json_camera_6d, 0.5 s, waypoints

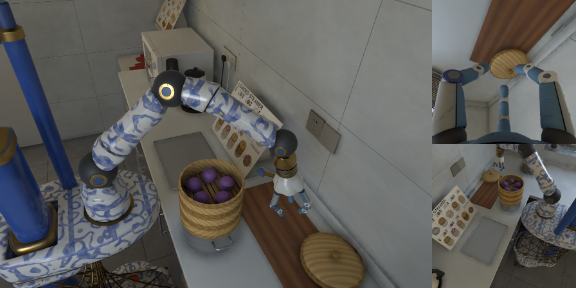R 235 194 944, 23 78 58, 89 -41 20, 49, tips 0 -38 147, 26 15 147, -26 15 147. Base. Camera 968, 3 -78 -62
{"arm": {"position": [0.235, 0.194, 0.944], "rotation": [-0.390, -0.469, 0.792, 0.891, -0.410, 0.196], "gripper": 0.049, "thumb": [0.000, -0.038, 0.147], "index": [0.026, 0.015, 0.147], "middle": [-0.026, 0.015, 0.147]}, "base": [0.000, 0.000, 0.000]}

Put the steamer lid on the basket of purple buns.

{"arm": {"position": [0.338, 0.269, 0.960], "rotation": [-0.100, -0.546, 0.832, 0.934, -0.340, -0.112], "gripper": 0.026, "thumb": [0.000, -0.023, 0.145], "index": [0.014, 0.009, 0.143], "middle": [-0.015, 0.009, 0.143]}, "base": [0.000, 0.000, 0.000]}
